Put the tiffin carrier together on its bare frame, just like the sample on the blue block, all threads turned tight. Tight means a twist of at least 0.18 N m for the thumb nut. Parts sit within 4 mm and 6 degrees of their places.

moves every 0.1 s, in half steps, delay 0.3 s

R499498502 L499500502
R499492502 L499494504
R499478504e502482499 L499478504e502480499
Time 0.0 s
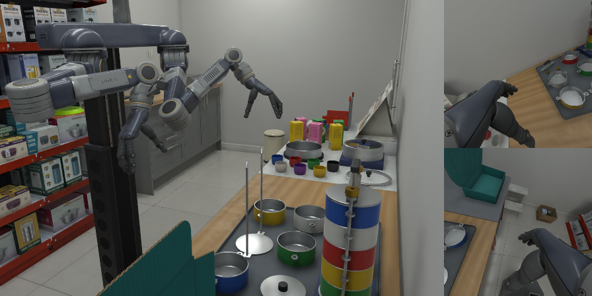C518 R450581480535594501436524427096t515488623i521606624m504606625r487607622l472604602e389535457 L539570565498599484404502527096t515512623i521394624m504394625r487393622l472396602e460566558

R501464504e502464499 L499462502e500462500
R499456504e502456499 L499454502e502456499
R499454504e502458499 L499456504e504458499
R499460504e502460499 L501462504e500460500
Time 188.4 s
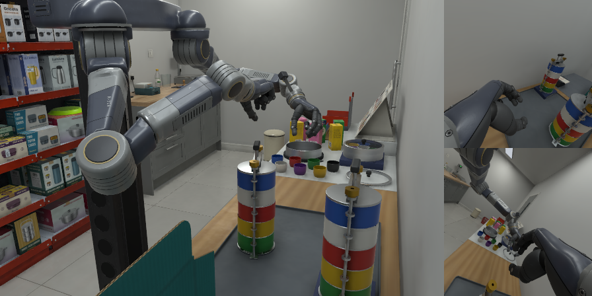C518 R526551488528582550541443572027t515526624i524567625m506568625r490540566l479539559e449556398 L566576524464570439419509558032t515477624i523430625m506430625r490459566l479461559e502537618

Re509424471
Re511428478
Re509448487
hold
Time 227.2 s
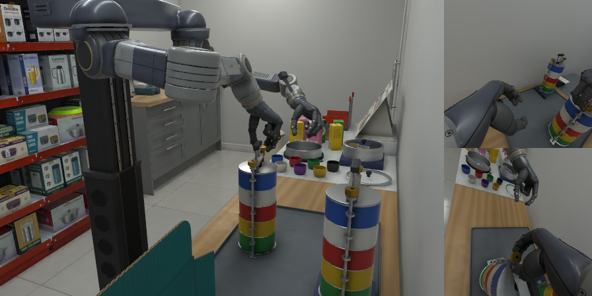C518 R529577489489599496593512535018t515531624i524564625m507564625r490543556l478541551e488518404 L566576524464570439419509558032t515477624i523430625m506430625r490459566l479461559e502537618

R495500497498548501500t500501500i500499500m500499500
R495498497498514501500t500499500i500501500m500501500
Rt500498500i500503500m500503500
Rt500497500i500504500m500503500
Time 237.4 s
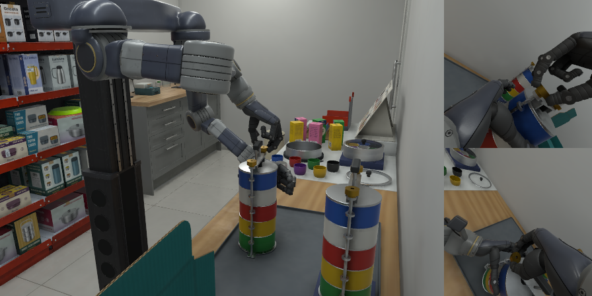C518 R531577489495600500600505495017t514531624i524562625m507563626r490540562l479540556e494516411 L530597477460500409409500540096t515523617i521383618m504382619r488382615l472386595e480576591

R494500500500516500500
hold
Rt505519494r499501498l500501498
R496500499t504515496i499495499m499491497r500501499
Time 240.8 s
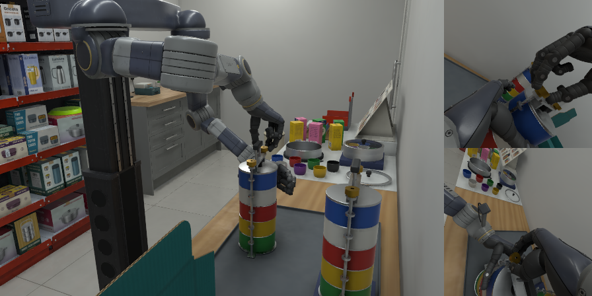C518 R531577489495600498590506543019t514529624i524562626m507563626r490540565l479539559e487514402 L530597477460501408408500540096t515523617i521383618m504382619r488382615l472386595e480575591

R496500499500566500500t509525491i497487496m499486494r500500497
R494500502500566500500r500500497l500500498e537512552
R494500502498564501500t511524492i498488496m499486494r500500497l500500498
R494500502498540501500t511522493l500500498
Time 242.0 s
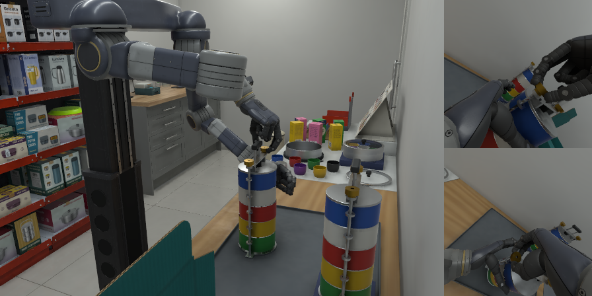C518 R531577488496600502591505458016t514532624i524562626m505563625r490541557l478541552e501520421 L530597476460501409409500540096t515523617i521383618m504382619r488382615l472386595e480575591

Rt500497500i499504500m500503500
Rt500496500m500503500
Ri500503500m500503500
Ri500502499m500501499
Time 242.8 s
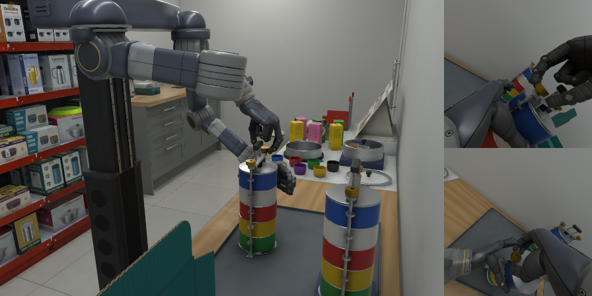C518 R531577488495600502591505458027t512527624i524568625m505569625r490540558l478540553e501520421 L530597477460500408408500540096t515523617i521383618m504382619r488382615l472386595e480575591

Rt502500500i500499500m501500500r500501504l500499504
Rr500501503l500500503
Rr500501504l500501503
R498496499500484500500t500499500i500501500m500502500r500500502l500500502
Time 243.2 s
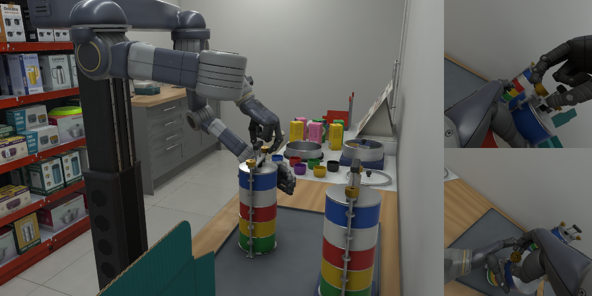C518 R531577488495600502591505458027t514526624i524568625m506567625r490539561l479539555e501520421 L530597477460500408408500540096t515523617i521383618m504382619r488382615l472386595e480575591

R501492498500450500500r500500502
R501488496500426500500e459472434
R499486496500416500500e452468432
R498486501500414500500e450480437
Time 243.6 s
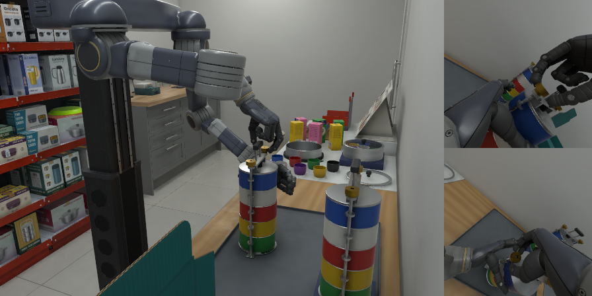C518 R531577489495600501595505468028t515525624i524568625m506569625r490540565l478539559e500520420 L530597477460500408408500540096t515523617i521383618m504382619r488382615l472386595e480575591

R499490504502416499500e453488449
R499500504502432499500t501504500i500494500m500492500e465490464
R498516499502466499500i500491500m500490500
R497518497t500504500i500494500m500495500
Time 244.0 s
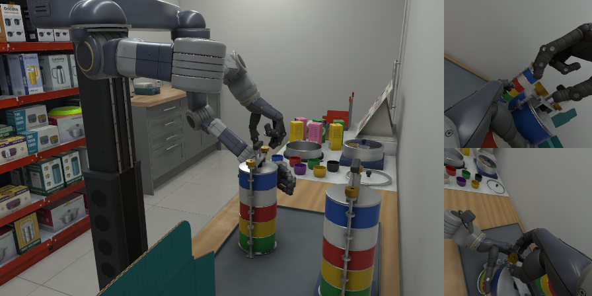C518 R532574488495600497595506531030t514525624i524569625m506570625r490540566l478539559e491514406 L530597476460501409408500540096t515523617i521383618m504382619r488382615l472386595e480575591

R498510499t500504500i500496500
R496504499500514500500t500504499i499499500m500497499
R496502499500540500500t501515496i498493498m500491497r500500498l501501498
R498500499498558501500t503525491i497488495m499486494r500500497e528514528
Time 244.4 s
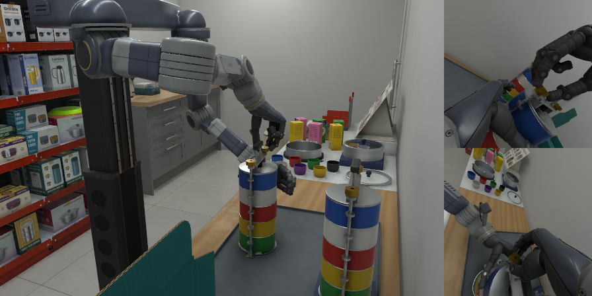C518 R532577488496600497585505552020t515528624i524563625m506563626r490540566l478539559e486514401 L530597477460500408408500540096t515523617i521383618m504382619r488382615l472386595e480575590

R498500501498564501500t504526490i497486495m499486493l501501497e538508539
R498500501500566500500t506526490i498486495m499484493r500500497
R496498501500566500500t509525491r500500497l500500498
R494498502500566500500t512525491i498488496m500485494l500500498e538514556
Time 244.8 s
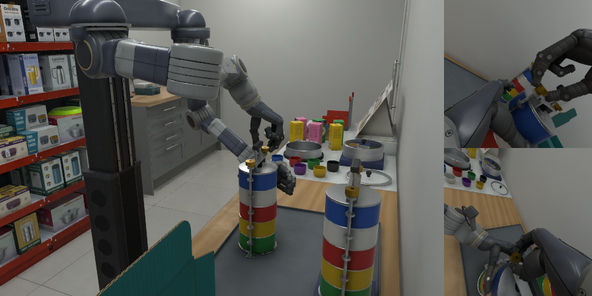C518 R532577488495600498597506522016t511531623i524561625m506562625r490540564l479540557e489517405 L530597477460501408408500540096t515523617i521383618m504382619r488382615l472386595e480575590

R494500502500568500500t514524492i497490497r500500497l500500498
R496500501498554501500t514522493i497491497m499487495l500501498
R497500503498526501500t513520494r500501497l500501498
Rt512519494m499489495l500501498
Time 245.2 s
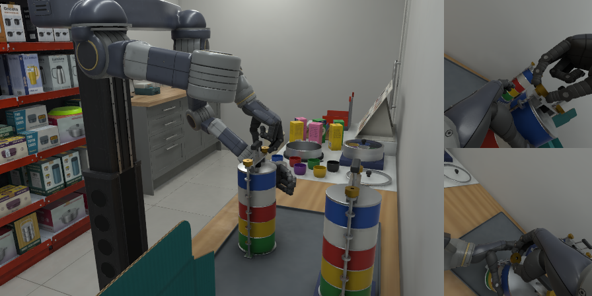C518 R532577488495600502596505472015t508531623i525560625m507562625r490540561l479540555e497520415 L530597476460501409409500540096t515523617i521383618m504382619r488382615l472386595e480575591

Rt512518495i498491497m500490496r499501498l500501498
Rt511517495m500491496r499501498
Rt506510498i499495499m500495498r500500499
Rt500501500i500499500m499499500r501500501l500499501
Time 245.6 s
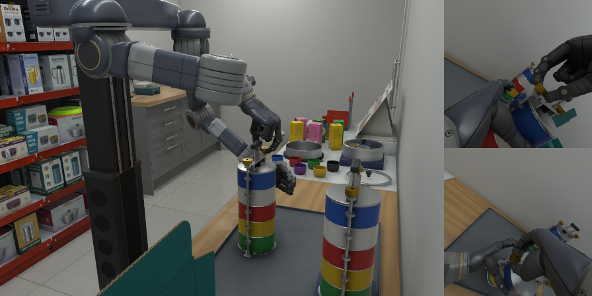C518 R532577488496600502589505455016t512530624i524561625m506561625r491541558l479541552e501522421 L530597477460500409409500540096t515524617i521383618m504382619r488382615l472386595e480575590

Rt499499500i500501500m499501500
Rt499498500i500502500m499503500r500500501
R496500501t500497500i500504500m500504500
Rt501496500i500504500m500505500r500499502l501500502e501492498
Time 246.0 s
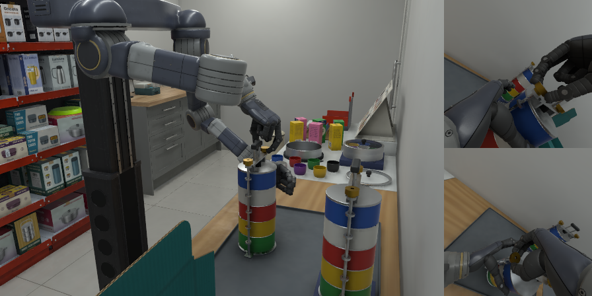C518 R532577488496600502589505455018t511529624i524562626m506562626r491541557l478541552e501522421 L530597477460501409409500540096t515524617i521383618m504382619r488382615l472386595e480575590

Rt503498500m501505500r500500503l500500503
Rm501502500r500499503l500499503
Rt503500500l500500503
Rr499500502l500500503
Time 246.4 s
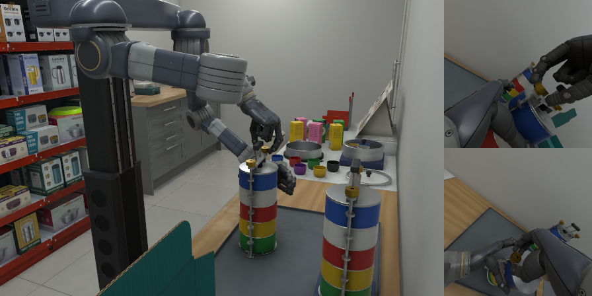C518 R532577488495600502589505455026t511526624i524566626m506567626r491541559l479541553e501522422 L530597477460500408408500540096t515523617i521383618m504382619r488382615l472386595e480575591

Rt501500500r499500502l500500502
Rl500500502
Rr500500502
Rr500500502
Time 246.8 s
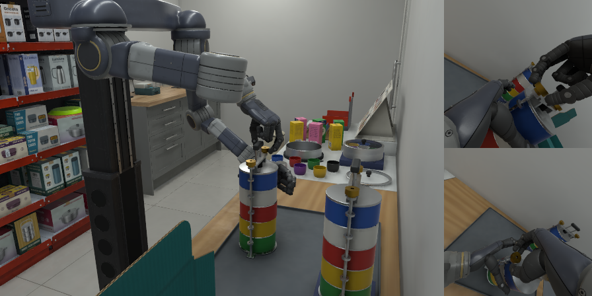C518 R532577488495600502589505455027t515526624i524567626m507568626r490540562l478540557e501521422 L530597477460500408408500540096t515523617i521383618m504382619r488382615l472386595e480575591

Rr500500502l501499501
R498498499500484500500t500499500i500502500m500501500r500500502
R499494498500450500500
R499490496502424499500e456478431
R496486495502414499500e450470429
R496486499500412500500e449476435
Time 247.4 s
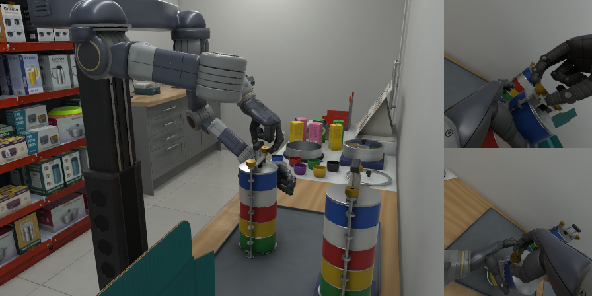C518 R532577488495600502591505460028t515526624i524568626m507568626r490540565l479539559e500521420 L530597477460500408408500540096t515523617i521383618m504382619r488382615l472386595e480575591

R497488505500414500500e455484450
R499496504502430499500t501505500i500494500m500494500e466488468
R498514501502464499500
R497520497i500494499m500494499
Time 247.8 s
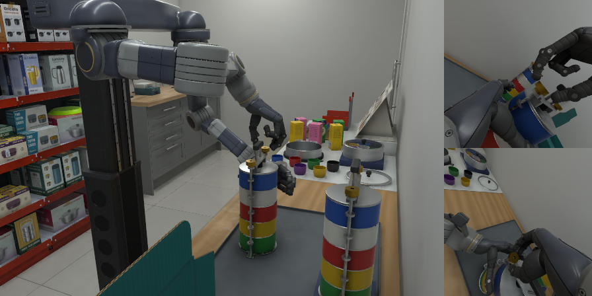C518 R532575487494600498598506521030t514525624i524569626m507569626r490540566l479539559e491516406 L530597476460501408408500540096t515523617i521383618m504382619r488382615l472386595e480575591

Rt500504500i500494499m500495499
R498502499500514500500t501508498i499495499m500495498
R498500499500540500500t502519494i498490497m499491496r500500497l500500498
R496500501500560500500t503528489i497486495m499488494
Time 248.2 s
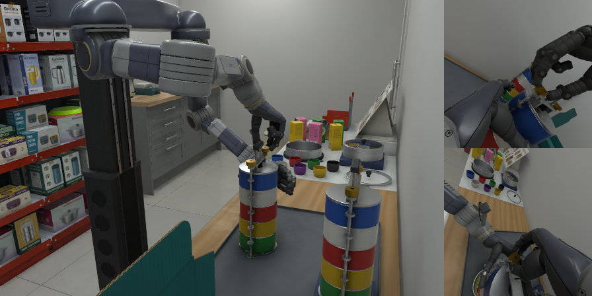C518 R532577488496600497586505551021t515528624i524564626m507563626r490540566l479539559e486516401 L530597477460501408408500540096t515523617i521383618m504382619r488382615l472386595e480575591

R496500501500566500500t503520493i498489496m499491496r500500497l501500497e535512538
R498500501500566500500t506519494r500500497
R498500501500566500500t510521493m499488495l501501498
R496500501500566500500t512523491i498490496m499486494r500500497l501500498e539510554
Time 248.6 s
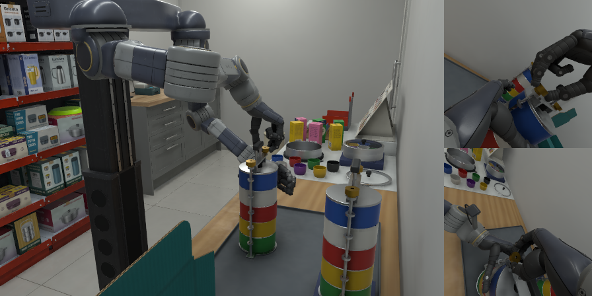C518 R532577488495600499596505526016t512531624i524562625m506562625r490540564l479539558e489518405 L530597476460501408408500540096t515523617i521383618m504382619r488382615l472386595e480575591

R497500503500566500500t513522492i498490497m500487495r500500497l500500498
R497498503498554501500l500500498
R495498504498526501500t513521493r500501497l500500498
R495500504501506502500
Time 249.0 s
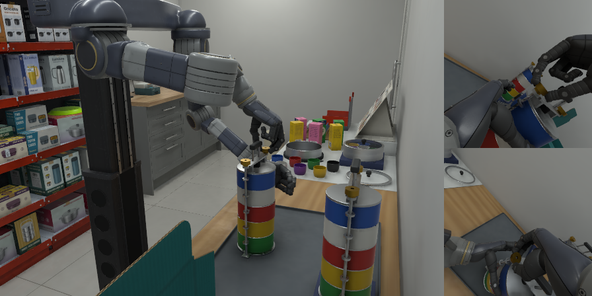C518 R532577487495600502597505477016t509532623i524561625m506563625r490540561l479540555e497521415 L530597476460501409409500540096t515524617i521383618m504382619r488382615l472386595e480575591

Rt513520493i497490496m498488495l500501498
Rt513519493r500501499
R497500503t507511497i498494498m499493497
Rt499501500i500499500m501500500r500500501l500499501 Lt501499500
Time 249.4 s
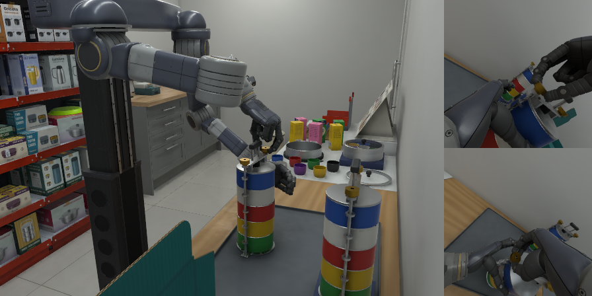C518 R532577487496600502589504454016t510532623i525562625m507563625r490541558l479540553e500523421 L530597477459500409409500541096t515524617i521383618m504382619r488382615l472386595e480575591

Rt498499500i501500500m501502500r500499501l500499501
Rt499498500i501502500m501503500
R496500501500500500500t500497500i500503500m501504500
Rt500497500i500503500 Lt499500500
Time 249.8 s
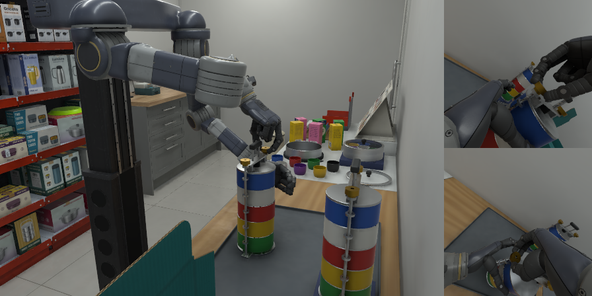C518 R532577487496600502589505454018t512531624i524563625m506563625r490541557l478541552e500523421 L530597477460501409409500540096t515524617i521383618m504382619r488382615l472386595e480575591

Rm500503500
Rt502498500i500502500m500501500r500500502l501500502
Rt503499500i499501500m499500500r500500504
Rt504499501i499501500r500499504l501499505
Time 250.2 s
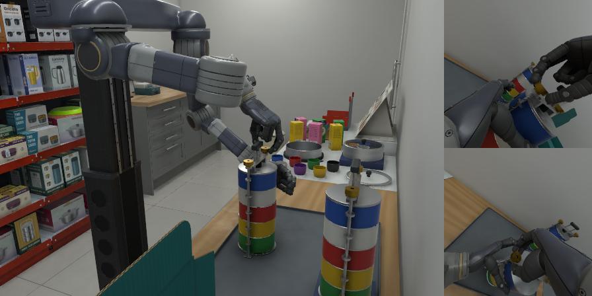C518 R532577488495600502589505454024t510528624i525566625m507567625r490540558l478540552e500523421 L530597477460500408408500540096t516523617i521383618m504382619r488382615l472386595e480575591

R498498501r500498503
Rr500500502l500500504
Rt501500500r500500502l500500502
hold
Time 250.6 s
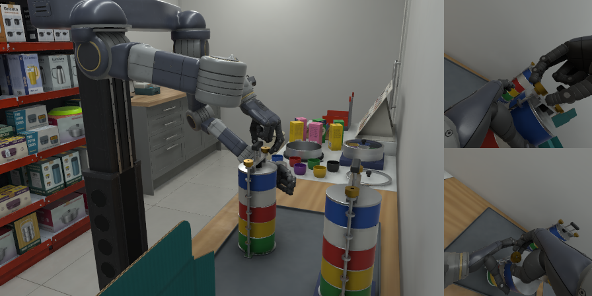C518 R532577488495600502589505454027t513526624i524567625m507568625r491540561l479539555e500523421 L530597477460500408408500540096t515523617i521383618m504382619r488382615l472386595e480575591

R498498499500496500500t501499500i500502500m500501500r500500502l500500501
R499496496500468500500
R501492496500436500500e467474441
R498488494502422499500t500499500r499501501e454472430
R495486497502418499500e449480433
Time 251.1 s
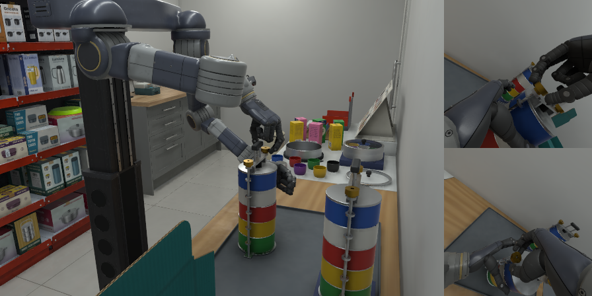C518 R532577488495600502589505455028t515526624i524568625m507568625r491539564l479539559e500523421 L530597477460500408408500540096t515523617i521383618m504382619r488382615l472386595e480575591

R496488501500416500500e451484441
R499494504500422500500t500504500i500497500m500497500e462484459
R501506502502450499500t500506500i500490500m500495500
R499518498502482499500i500495500m500495500
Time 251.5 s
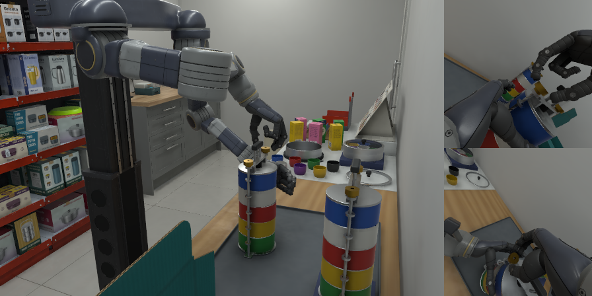C518 R532575487495600499599506508030t515525625i524569625m507569625r490540566l479539559e492518408 L530597476460501408408500540096t515523617i521383618m504382619r488382615l472386595e480575590

R496516499t500505500i500494500m500495500
R496506499500504500500t500500499i500499500m500495500
R496502501500526500500t501505498i499496499m500498499
R498502501500552500500t502516495i498491497m499494497r500500498l500500498
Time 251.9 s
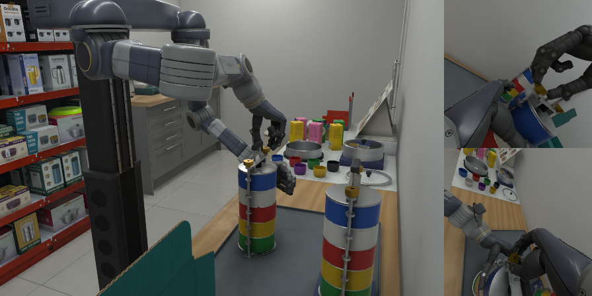C518 R532576487495600497589505546021t515528625i524563626m507565625r490540566l478539559e486517401 L530597476460500409409500540096t515523617i521383618m504382619r488382615l472386595e480575591

R498500501500564500500t504526491i497486495m499490495r500500497l501500497e535508536
R498498501500566500500t506529490i497485495m499488495
R498498501499566498500m500487494r500500497l501501497
R498500499500566500500t509526490r500500497
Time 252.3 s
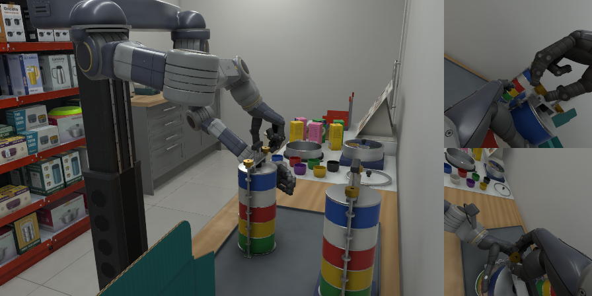C518 R532577487495600499596505527019t513529624i524562625m506563625r490540565l478539559e488520404 L530597476460501408408500540096t515523617i521383618m504382619r488382615l472386595e480575591

R498500499498566501500t510524491i498487495l501500498e536512555
R496498499498562501500t512521492i498489496m499488495r500501497l500500498
R494500502500540500500t513520493i498491496m499488495l500500498
R495500504500516500500t513518494i497492497r500501497l500500498
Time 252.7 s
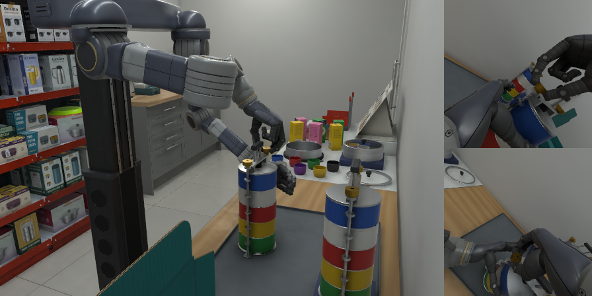C518 R532577487495600502597505477015t509532623i524560625m507564625r490540561l479540555e496523414 L530597477460500408408500540096t515523617i521383618m504382619r488382615l472386595e480575591

Rt514517495m499487495l500501498
Rr500501498
Rt511514496i498493498m499489496
Rt503506499i499497499m500496499r500500501
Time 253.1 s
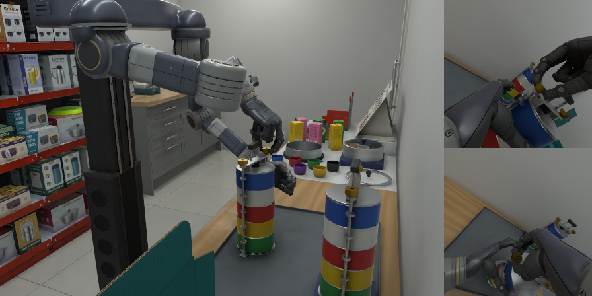C518 R532577487496600502586504448015t509532623i525560625m507565625r490541559l479540553e500525422 L530597477460500409409500540096t515523617i521383618m504382619r488382615l472386595e480575590

Rt498500500i500501500m501501500l500499501
Rt498499500i500502500m501502500
R494500502t499497500i500503500m500503500
Rt500497500i500504500m500503500
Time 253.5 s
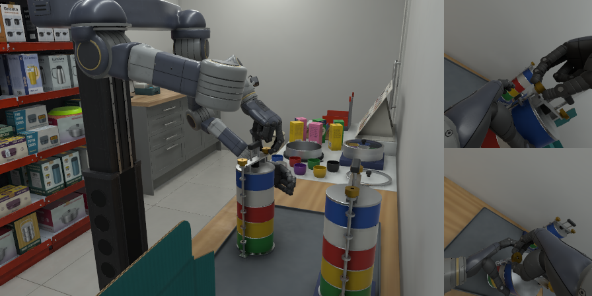C518 R533577487496600502585504448017t511531624i524560625m506565625r490541557l478541552e500525422 L530597477460501409409500540096t515523617i521383618m504382619r488382615l472386595e480575591

hold
hold
hold
Rm500498500
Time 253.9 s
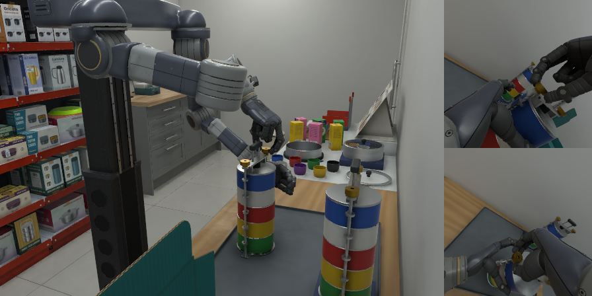C518 R532577487496600502586505448023t509529624i524564625m507569626r490541558l478540553e501525423 L530597477460500408408500540096t515523617i521383618m504382619r488382615l472386595e480575590

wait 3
R498492494501458502500t501498500i500502500m500501500l501500501e481480460 L495500497
R500486492501416502500t503497500i500503500m500501499r500500503e455470419 L492498494
R498484492500402500500t504497500r500500504l500500502e444470416 L489498491
R497486497502408499500t505505500i499496500m500495499r500499507l500499506e446474432 L489498491
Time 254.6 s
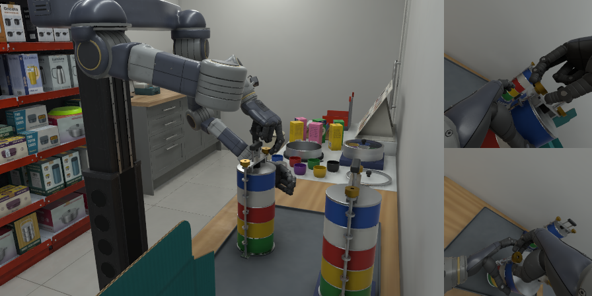C518 R532577487496600502586505448025t509527624i524566625m507568626r490541558l478540553e500525422 L530597477460500408408500540096t515523617i521383618m504382619r488382615l472386595e480575590

R496502499502444499500t503505500m500492500e464492460 L495500495
R498516501m500491500
R499514502500496500500t501503500i500498500m500496500
R498506501500502500500m499499500
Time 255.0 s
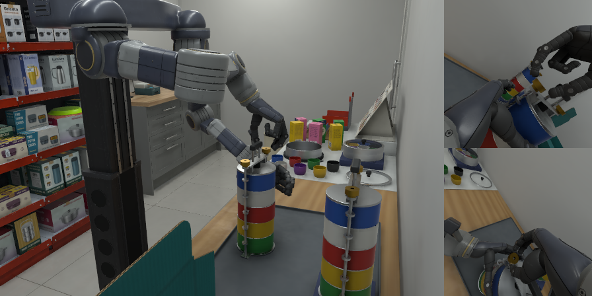C518 R532575486494600499599506513028t513525624i524568625m507569625r490541562l478540555e491518406 L529597475460500409409500540096t515523617i521383618m504382619r488382615l472386595e480575590

R498502501500524500500t502515496i499493498m499495498r500501498l501500499 L498498501
R496500501500546500500t504526491i498488496m499490495r500500497l501500497
R498500501500554500500t505528489i498487495m499488494
R499500502499554498500t506528489i498485495m500486494r500500497e532510541
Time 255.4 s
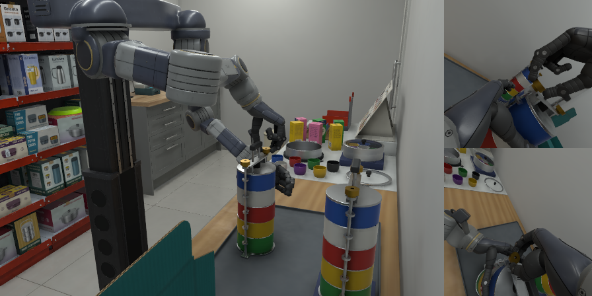C518 R532577486494600498598506520020t514528624i524564625m507562625r490540566l478539559e489519404 L529597475460500409409500540096t515523617i521383618m504382619r488382615l472386595e480575590

R499498502499554498500t508526490m500488495r500500497l501501498
R498498501500556500500l501501498
R498498501500556500500t512523491i496487495m499489495r500500497l500501498e528514548
R498500501498552501500t514522492i496489496l500500498e529494544
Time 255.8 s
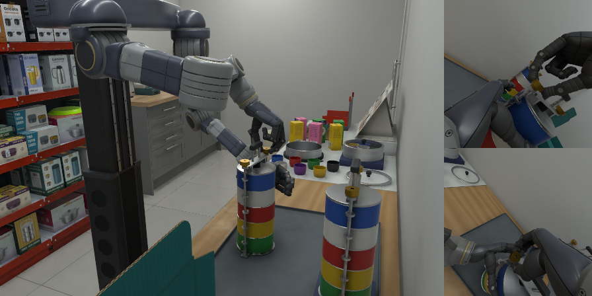C518 R532577486495600501598505483014t509533623i525563625m505560624r490540563l479539556e495523412 L529597475460501409409500540096t515523617i521383618m504382619r488382615l472386595e480575590

R498498501498532501500t515520493m499490496r500501497l500500498
R496498499500512500500t515519494i497490497m500491497l500501498
Rt515519494
R498500499r499501498l500501499 Lt500501500
